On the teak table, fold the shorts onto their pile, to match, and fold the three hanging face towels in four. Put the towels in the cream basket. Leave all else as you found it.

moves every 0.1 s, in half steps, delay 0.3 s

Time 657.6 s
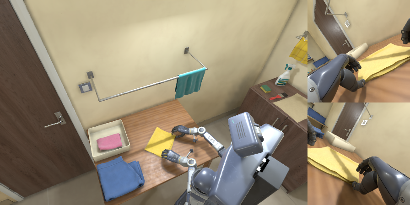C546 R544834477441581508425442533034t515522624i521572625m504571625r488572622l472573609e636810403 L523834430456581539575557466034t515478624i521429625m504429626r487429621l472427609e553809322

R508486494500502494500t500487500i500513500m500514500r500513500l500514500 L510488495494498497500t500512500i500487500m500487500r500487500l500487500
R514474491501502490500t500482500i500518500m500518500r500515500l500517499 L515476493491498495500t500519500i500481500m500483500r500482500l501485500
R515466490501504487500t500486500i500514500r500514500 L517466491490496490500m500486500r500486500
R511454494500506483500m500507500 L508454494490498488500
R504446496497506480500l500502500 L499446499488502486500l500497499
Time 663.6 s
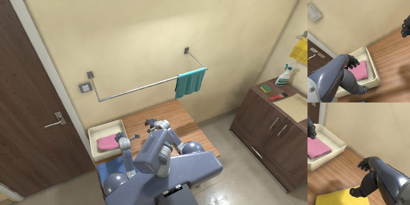C546 R489801468481598509451483585073t515503624i521591625m504591625r487591622l472591609e560802402 L442801442502598521548517414073t515497624i521409625m504410626r487409622l473408608e468805350

R542516471497518497500 L542518523497532500500
R543520472497520497500 L543520524499534499500
R543522475497520497500 L547522526499534499500
R542522476497520497500 L549522524497534500500
R540522480497520497500 L549522524497534500500
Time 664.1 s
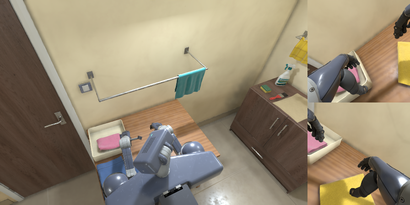C546 R499805462484598509464485592073t515503624i521591625m504591625r487591622l472591609e559807389 L451806447507598516524514404073t515497624i521409625m504410626r487409622l473408608e468805352

R539524485497518497500 L550524525499534501500
R538526489499518499500 L553526525499532501500
R535526489497520500500 L554526527497532500500
R535528489496520499500 L557526527497534500500
R537528493496518499500 L557526527497534500500e512482531
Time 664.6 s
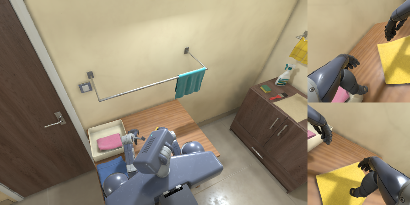C546 R510812457487599509481488598073t515503624i521591625m504591625r487591622l472591609e554810372 L465813454511599510492511401073t515497624i521409625m504410626r487409622l473408608e468803357

R537530493497518500500 L560528527497534500500
R537532496497520500500 L563530529497534500500
R534534496497520500500 L563530529499532501500
R531532499497518500500 L560530529500530500500
R527528501497516500500 L553526523500526500500
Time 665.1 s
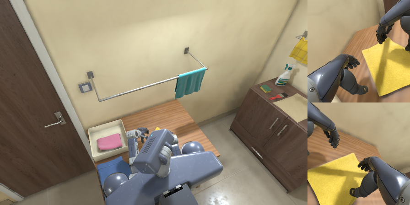C546 R520820455489599508499491600073t515503624i521591625m504591625r487591622l472591609e548809360 L481821462513599503461508408073t515497624i521409625m504410626r487409622l473408608e470798365

R520522502499512499500 L543520519500520500500
R516516501499508499500 L530514512500514500500
R508508500500506500500 L516508507500508500500
L507502501500504500500
R500500497
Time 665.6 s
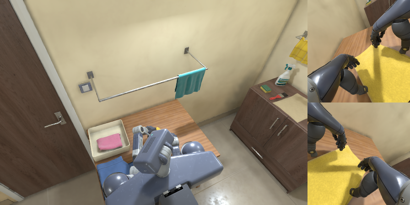C546 R528828456490599507514494599073t515503624i521591625m504591625r487591622l472591609e544808355 L496828469512599498439506421073t515497624i521409625m504410626r487409622l473408608e471791374

hold
hold
R497510497500502500500 L500510500500502500500
R496522499497504500500 L501522501500504500500
R494526500497504500500 L501526501500504500500
R494522500500504500500 L501524501500504500500
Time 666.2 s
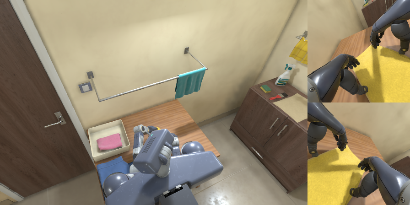C546 R528829456490599508516494599073t515503624i521591625m504591625r487591622l472591609e544808354 L497829470512599497437506422073t515497624i521409625m504410626r487409622l473408608e472790376

R497522497 L500522500
R500520497e488496492 L499520499
R500518497 L500516497500500500500
R499514499 L500514497
R500512497 L500512497
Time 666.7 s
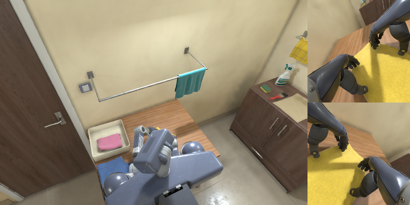C546 R527835456490599507519495598073t515503624i521591625m504591625r488591622l472591609e543807353 L498835471512599497435505425073t515497624i521409625m504410626r487409622l473408608e471789378

R501510499 L499510499
hold
L500506497
Lm500499499
Lt499499500
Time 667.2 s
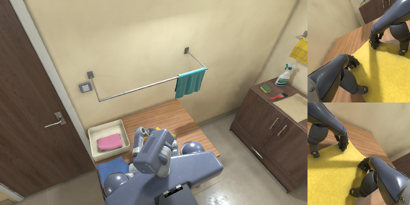C546 R528839456490599507519495598073t515503624i521591625m504591625r488591622l472591609e542807351 L498839471512599497435505424073t515498624i521409625m504410626r487409622l473408608e470789378

Rt500506500i500495500m500496500r500496500l500496501 Lt499495500i500505500m500504500r500504500l500505501
Rt500507500m500495500l500495501 Lt500494500m500505500r500505500
Ri500495500m500495500r500496500l500497500 Li500506500m500505500r500505500l500504500
Rt500507500i500495500m500495500r500495500 Lt500494500i500506500m500505500r500505500l499499499
Rt500507500i500495500m500495500r500495500l499503498 Lt500494500i500505500m500505500r500505500
Ri500495500m500495500r500495500l499503498 Lt499494500i500505500m500505500r500505500l499497498
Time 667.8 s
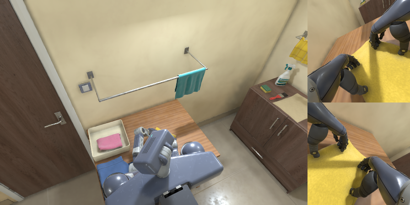C546 R528839456490599507519495598068t515504624i521587625m504588625r488589622l473585610e542807352 L498839471512599496435505424069t515497624i521413625m504412625r487412622l473415610e470788378

Rt500507500i500495500m500495500r500495500l499508498 Lt499493500i500505500m500505500r500505500l499497498
Ri500495500m500495500r500495500 Li500505500m500505500r500505500l499497498
Rt500506501i500495500m500495500r500495500 Lt500493500i500505500m500505500r500505500l499492498
Rt499506501i500495500m500495500r500495500 Li500505500m500505500r500505500
Ri500495500m500495500r500495500 Lt500494500i500505500m500505500r500505500
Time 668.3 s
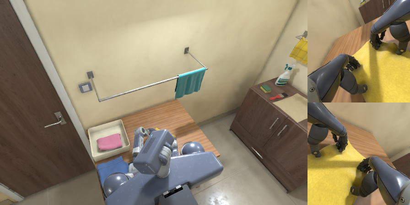C546 R527839456490599507519495598057t515509624i521580625m504582625r488582622l473584611e542807352 L498839471512599496435505425058t515493624i521421625m504419625r487419622l474418611e470788378

Ri500495500m500495500r500495500 Lt500494500i500505500m500505500r500505500
R501506499t500505500i500495500m500495500r500495500 Lt500494500i500505500m500505500r500505500
Ri500495500m500495500r500494500 Lt500494500i500505500m500505500r500505500
Ri500495500m500495500r500494500 Li500505500m500505500r500505500
Rt500500499i500495500m500495500r500494500 Lt500495500i500505500m500505500r500506500
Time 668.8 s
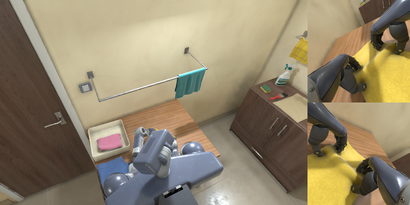C546 R527839456490599507519495598047t515513625i521573625m504575625r488575622l472590609e542807352 L498839471512599496435505425046t515488624i521428625m504426625r488426622l472410609e470788378

Ri500495500m500495500r500494500 Lt500495500i500505500m500505500r500506500
Ri500494500m499495500r500494500 Li500505500m499505500r500506500
Ri500494500m499495500r500494500 Lt500495500i500506500m499505500r500506500
Ri500494500m500494500r500494499 Lt499495500i500506500m500505500r500506499
Rt500501501i500493500m500494500r500494499 Lt499495500i500506500m500505500r500507499
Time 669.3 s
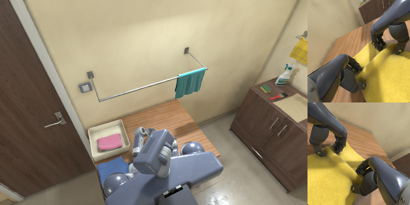C546 R527839456490599507519495598040t515513624i521566626m505569626r488566622l472590609e542807352 L498839471512599496435505425035t515484624i521436626m505432625r488433622l472410609e470788378

Ri500493500m500494500r500494500 Lt500494500i500507500m500506500r500506499
Ri500492499m500494499r500495500 Lt500494500i500507499m500506500r500505500
Ri500492499m500494500r500495500 Lt500494500i500508499m500506500r500505500
Ri500492499m500494500r500494500 Lt500493499i500508498m500506499r500506500
Ri499493498m500494500 Lt500497499m500507499r500506499
